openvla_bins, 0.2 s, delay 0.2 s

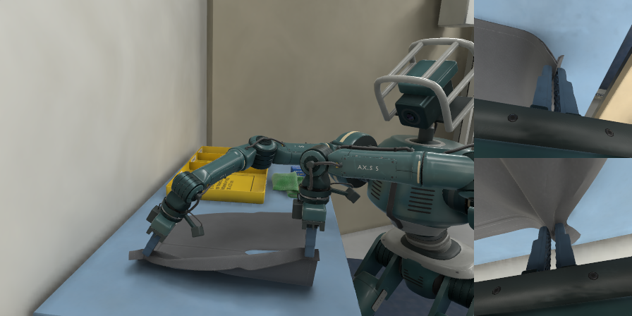R -229 238 984, -52 80 30, -16 25 -96, 8. L 164 207 853, -3 97 26, -16 25 -96, 5. Base. Camera 555, 2 -96 -26

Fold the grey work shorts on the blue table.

129 121 130 128 128 128 13 130 110 138 128 128 128 9 128 128 128
